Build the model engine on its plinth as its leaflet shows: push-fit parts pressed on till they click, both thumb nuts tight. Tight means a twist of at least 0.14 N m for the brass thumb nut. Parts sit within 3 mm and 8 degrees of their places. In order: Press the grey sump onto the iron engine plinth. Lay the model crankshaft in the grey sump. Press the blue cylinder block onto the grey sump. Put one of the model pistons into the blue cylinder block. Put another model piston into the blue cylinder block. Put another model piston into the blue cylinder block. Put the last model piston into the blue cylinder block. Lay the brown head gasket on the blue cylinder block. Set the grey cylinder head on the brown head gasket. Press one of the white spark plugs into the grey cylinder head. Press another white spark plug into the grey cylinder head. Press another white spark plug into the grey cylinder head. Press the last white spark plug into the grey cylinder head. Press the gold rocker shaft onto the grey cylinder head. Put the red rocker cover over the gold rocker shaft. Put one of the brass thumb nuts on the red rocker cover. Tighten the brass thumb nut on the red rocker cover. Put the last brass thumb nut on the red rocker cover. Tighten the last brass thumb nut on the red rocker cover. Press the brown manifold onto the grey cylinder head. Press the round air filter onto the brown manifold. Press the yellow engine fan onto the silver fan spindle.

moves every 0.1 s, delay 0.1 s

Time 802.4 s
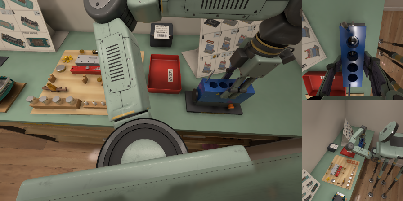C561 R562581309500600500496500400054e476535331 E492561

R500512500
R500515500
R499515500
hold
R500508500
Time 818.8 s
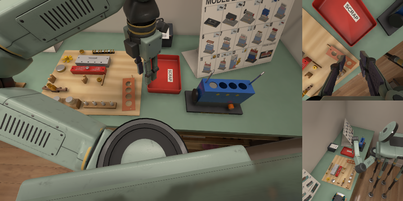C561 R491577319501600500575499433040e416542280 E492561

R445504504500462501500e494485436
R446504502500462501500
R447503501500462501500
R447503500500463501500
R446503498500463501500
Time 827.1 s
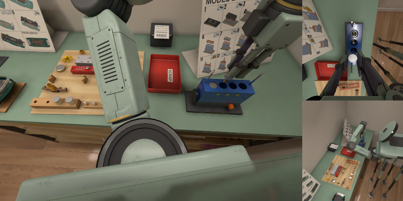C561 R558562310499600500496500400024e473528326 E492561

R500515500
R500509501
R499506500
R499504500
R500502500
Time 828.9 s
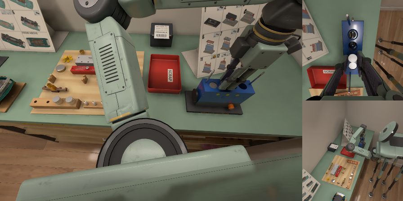C561 R558574309501600500495500400024e472533329 E492561

hold
hold
R500500500500500500510
hold
hold
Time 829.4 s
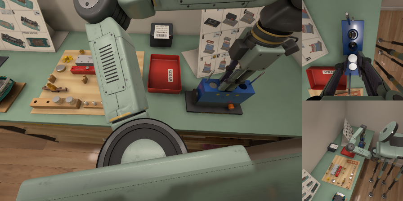C561 R558575309501600500495500400025e472533329 E492561

hold
hold
hold
R499486501500493500500
R497471502500484500506
R489462503500474500500e493485489
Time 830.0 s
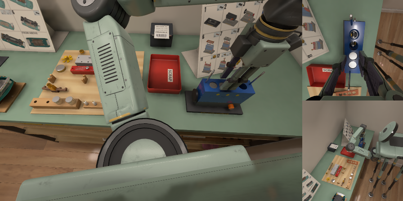C561 R558571310501600500503500400034e472532328 E492561

R479459506500465501500e485487487
R468463510500461500500
R460471511500461500500
R453479511500460501500
R450486511499460501500
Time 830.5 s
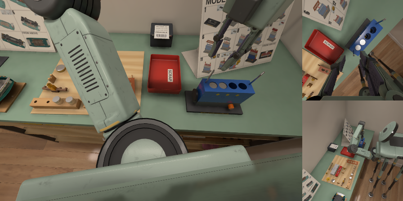C561 R542552314501600500565500424040e459523317 E492561

R449493510499460500500
R447497509500460501500
R446500507500460501500
R448502505500461501500e465504455
R448505504500461501500e469506455
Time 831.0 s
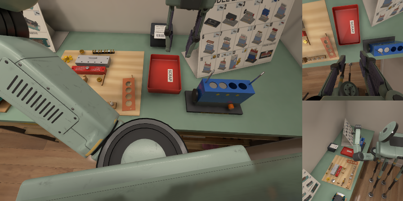C561 R514549318501600501599499490040e435521294 E492561

R447507503500460501500
R447509502500460501500
R448510501499461501500e478516462
R449512500499462501500e480520467
R447513499500464501500e482521466
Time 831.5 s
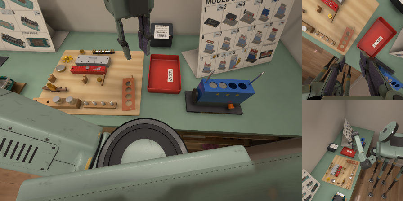C561 R485553319501600500579499561040e421526269 E492561

R449513497500477501500
R449515496500490501500e489516462
R450516496e495508457
R449516494e499506457
R450516493e500507461
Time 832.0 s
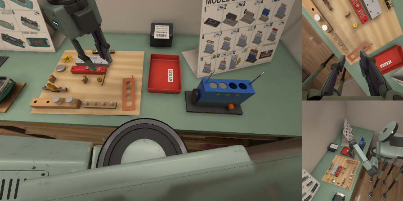C561 R457561317500600500558500581040e414536248 E492561

R450518492e504503462
R451519491e504505466
R453519490e506503470
R452520489e504508473
R452521488e501514478
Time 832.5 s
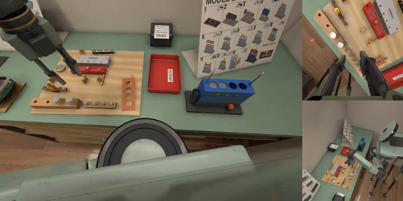C561 R430572312500600500558500581040e415539229 E492561

R455521488e505505479
R459522488e506503481
R471517490e502507488
R482514494
R492509498
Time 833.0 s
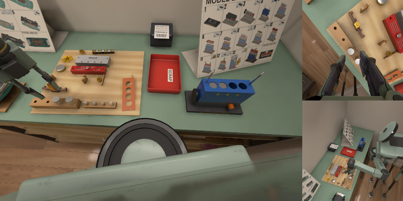C561 R410582305500600500559500581040e417544218 E492561

R497506499
R500503500
R500501500500500500500
hold
hold
R501511501
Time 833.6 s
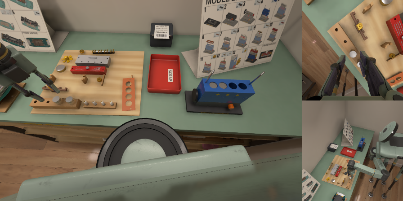C561 R408585305500600500559500581040e417545217 E492561

R502522500
R501522500
R500515500
R500508500
hold
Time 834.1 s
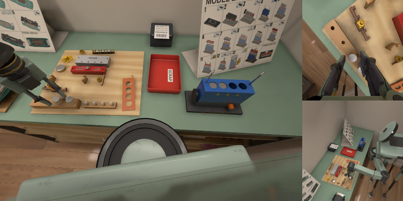C561 R408593305500600500559500581040e416549216 E492561

hold
R500500500500500500460
hold
hold
hold
hold
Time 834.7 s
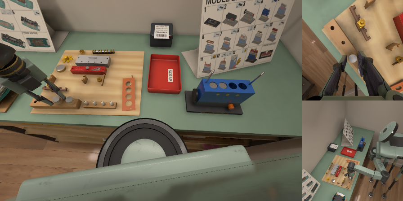C561 R408594305500600500559500581028e416550216 E492561

hold
hold
hold
R500498500
R500491500
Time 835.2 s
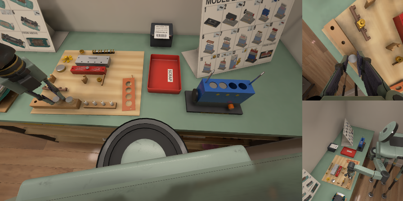C561 R408594305500600500559500581024e416550216 E492561

R500483500
R501481500
R501485500
R500491500
hold
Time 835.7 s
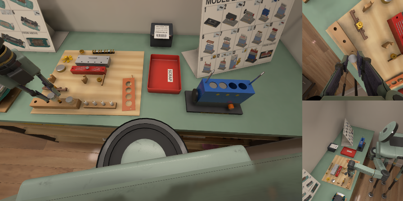C561 R409586305500600500559500581024e417546217 E492561

hold
hold
R503487505500506500500
R507474511500513500500
R515469520500518500500
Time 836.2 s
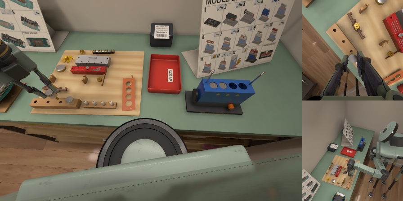C561 R410581307500600501564500577024e417545218 E492561

R524469529500521500500
R530470533500523500500
R533475533500523500500
R537479532500523500500
R540481532500524500500e497495545
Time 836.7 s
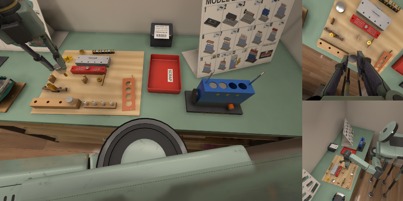C561 R424566323500600500590500545024e414537236 E492561

R541483530500523499500e498499545
R543484528500523499500
R545486524500523500500
R548488521501523500500
R550490519501523499500
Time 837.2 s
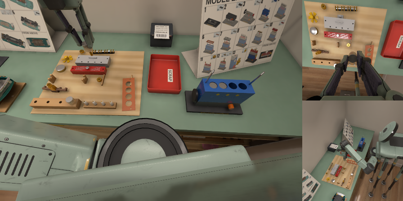C561 R448557338500600500600500502024e415533260 E492561

R551490516500523499500
R552491512500523500500
R553493509500523500500
R552495505500523499500
R553496502500523499500
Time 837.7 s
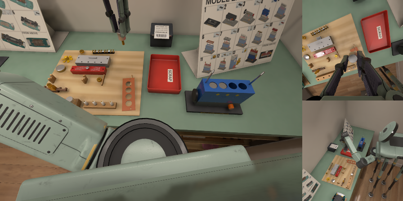C561 R477552345500600500591500458024e423528280 E492561

R552497498500522499500
R554498494500523499500e521502535
R554499491500524499500e522504535
R553500489500523500500e525500532
R551501486500522500500
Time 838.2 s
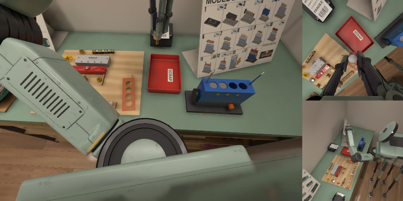C561 R506551342500600500564500423024e434527299 E492561

R552503482500524499500
R551504480500524499500
R549504478500523499500
R548505476500523499500
R548506474500523499500
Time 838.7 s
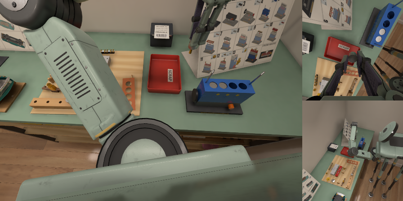C561 R531552333500600500529500404024e450525313 E492561

R546507473500520499500
R543508471500517500500
R542510469500510500500e540505520
R540512469499503499500e539508519
R533515474e535512517
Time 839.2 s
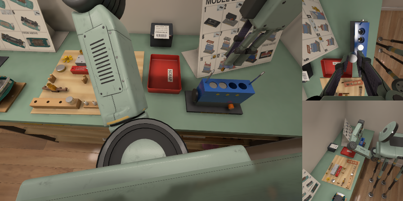C561 R558557316499600500496500400024e471524323 E492561

R522516481e525513514
R511518490e511511509
R503518497e501508505
R500515500e498507503
R500510501
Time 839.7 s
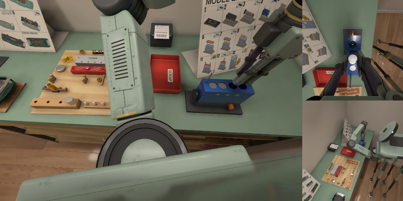C561 R567567309500600499495499400024e482530329 E492561

R499506500
R499503500
R500502500
hold
hold
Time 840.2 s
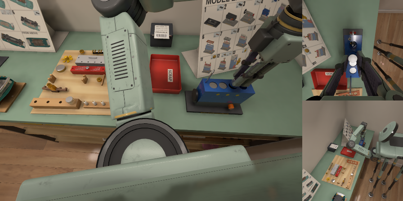C561 R567569309500600499496499400024e481531330 E492561

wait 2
R500501500501500500500
R500502500
R500504500
R500506500
R500509500
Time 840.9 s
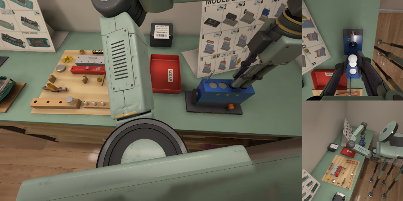C561 R567570309500600500496500400024e481531330 E492561

R500511500
R500509500
R500507500
hold
hold
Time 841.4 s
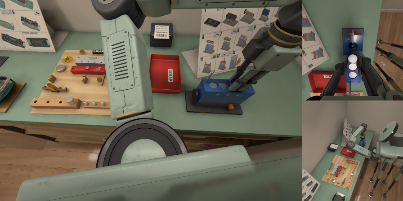C561 R567575309500600500496500400024e481533331 E492561

hold
R500500500500500500510
hold
hold
hold
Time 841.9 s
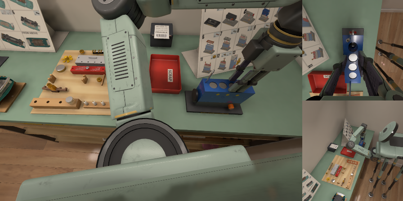C561 R567575309500600500496500400034e481533331 E492561

hold
hold
R499486502500497500500
R497471505500493500506
R489466514500488500500
R480469525500484500500
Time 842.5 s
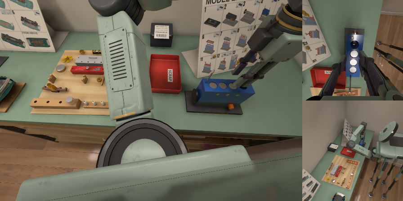C561 R565567311500600500503500400037e480530329 E492561

R471477532500482500500
R464484534500481500500
R459492532500481501500
R457497530500481501500
R454501525501481501500
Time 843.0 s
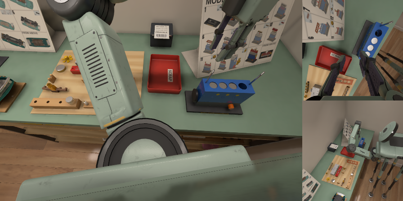C561 R547557328500600500537499407040e464527323 E492561

R452503520501481501500e461510483
R450504514500482500500
R449506511500481500500
R449507506500481501500
R449507502500481501500
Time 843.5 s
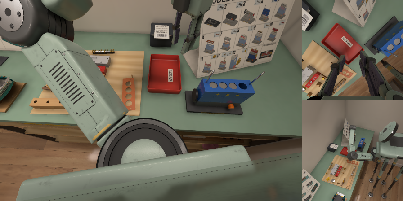C561 R520559336501600500568500426040e442533312 E492561

R447508498500481501500
R449508494500482501500e466499453
R449508491500482501500e469497448
R449509488500481501500e472505451
R450510486499481500500e477504448
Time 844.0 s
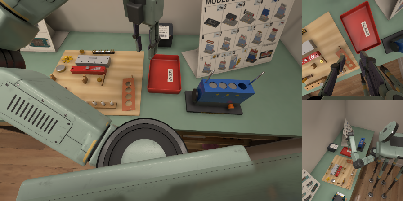C561 R491564333500600501589500455040e423536289 E492561

R451509485499481500500e482498442
R451509482500481501500e485503445
R453509481500482501500e488508449
R453510480500482500500e495501444
R452511479499481500500e499500444
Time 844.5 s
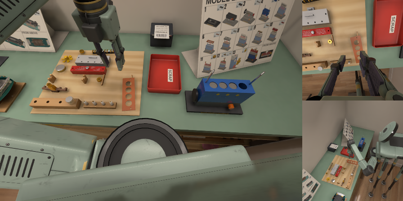C561 R464569324500600501599500489040e413539259 E492561

R454510478499481501500
R453512479500481501500e504504452
R453513478500485501500e508501451
R454513478500490500500e507508460
R454515480e508508464
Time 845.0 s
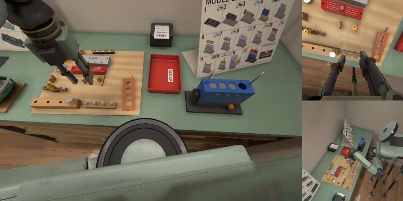C561 R439576312500600500598500521040e414541231 E492561

R457515482e509503471
R466514487500500501500e506504480
R479512493
R490509497
R497505499
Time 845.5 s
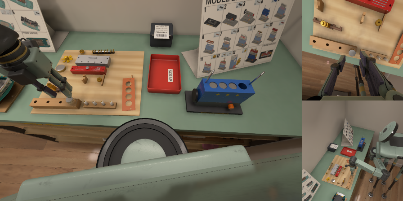C561 R421583305501600500597499524040e417545217 E492561

hold
hold
R501500501
hold
hold
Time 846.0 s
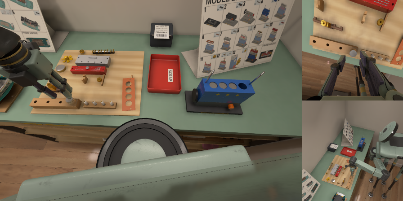C561 R421585304500600500597500524040e417546217 E492561

hold
R501511501
R502522502
R501522502
R500515500
R500508500
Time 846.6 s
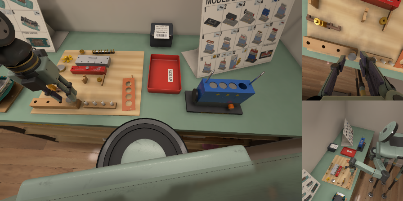C561 R421591305500600500597500524040e416549216 E492561

R500503500
hold
R500500500500500500460
hold
hold
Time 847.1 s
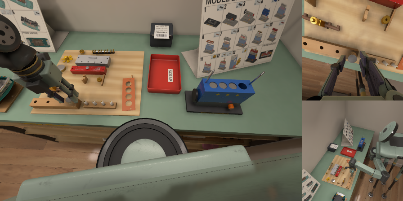C561 R421594305500600500597500524039e416550216 E492561

hold
hold
hold
hold
hold
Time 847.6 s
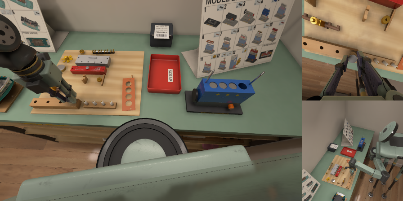C561 R421594305500600500597500524025e416550216 E492561

R500498500
R500491500
R500483500
R500482500
R500485500
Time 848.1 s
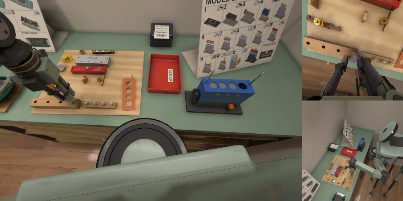C561 R421590305500600500597500524024e416548217 E492561

R500492500
R500497500
hold
hold
R508497512
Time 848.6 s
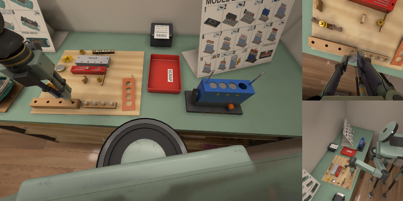C561 R421585305500600500597500524024e417546217 E492561

R516494525
R524494534
R531493538
R536492539500503500500
R539492537500507500500
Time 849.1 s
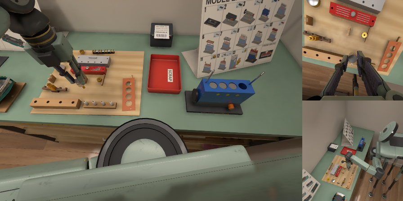C561 R431583319500600500597500524024e414540232 E492561

R542491534501512500500
R544491530501516500500e496506549
R547489527501519500500e498509551
R547490523500519499500
R550488518500519499500
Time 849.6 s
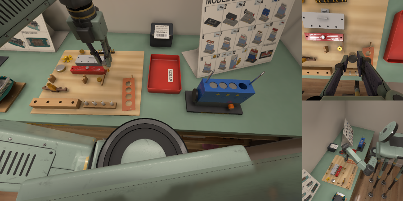C561 R457577338499600500600501496024e414537259 E492561

R551488514501519500500
R551487510501519500500
R551487506500518499500
R551487502500518499500
R552486498500519499500
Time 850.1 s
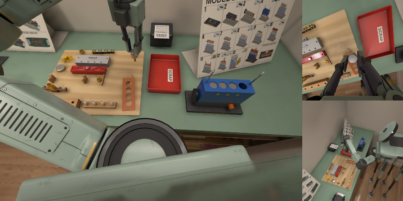C561 R482571344499600500594501465024e422531281 E492561

R552486495500519500500e522492533
R552486492500519500500e523502540
R552486489500519499500e525503539
R550487486500518499500e528496531
R549486483500519500500
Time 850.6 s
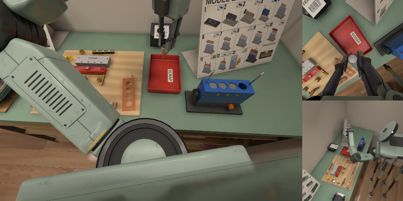C561 R511563341500600500575500434024e434529300 E492561

R548486482500519500500
R548486481500518499500e536496527
R547487479499518499500e539502530
R546488477499518499500e540498524
R546487476500518499500e541492517
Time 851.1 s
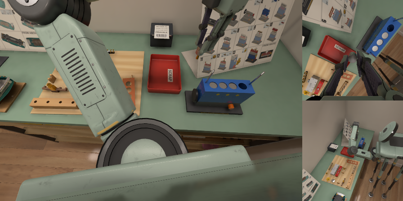C561 R540555329500600500544500410024e454525315 E492561

R546487474500519500500e545491514
R545488474500519500500e549500518
R545489473500519499500e551503517
R543490474500518499500
R535494477500514500500
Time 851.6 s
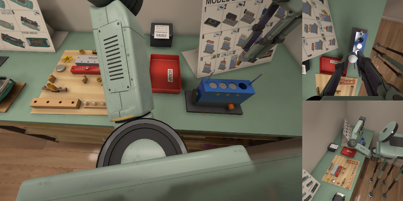C561 R565548315500600500509500400024e480523325 E492561

R527499482500511499500
R514513491500506499500
R504526497
R500534500
R500535501
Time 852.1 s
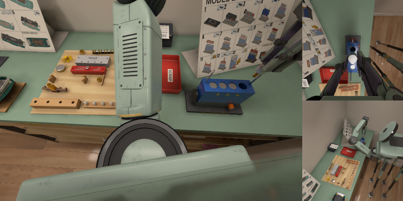C561 R575554308500600500496500400024e492523326 E492561

R500531500
R499524500
R499515500
R500509500
R500506500
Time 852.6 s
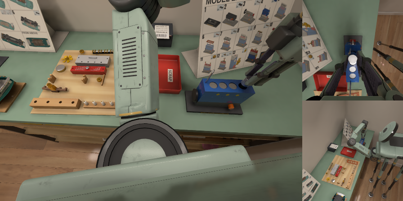C561 R575568309500600500496500400024e490528330 E492561

R500504500500501500500
hold
R500501500
hold
hold
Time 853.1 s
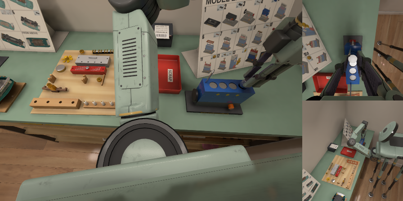C561 R575569309500600500495500400024e490529330 E492561

hold
R500500500
R500501500
R500504500
R500506500
R500508500
R500510500
R500510500
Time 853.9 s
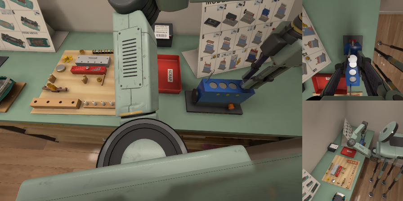C561 R575572309500600500495500400024e489530331 E492561

R500507500
R500503500
R500501500
hold
hold
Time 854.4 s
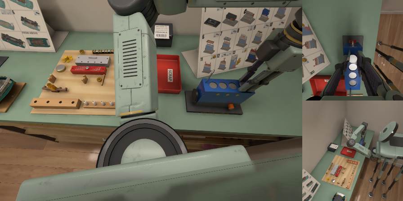C561 R575575309500600500495500400024e489532331 E492561

R500500500500500500510
hold
hold
hold
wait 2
R498490503500501500534
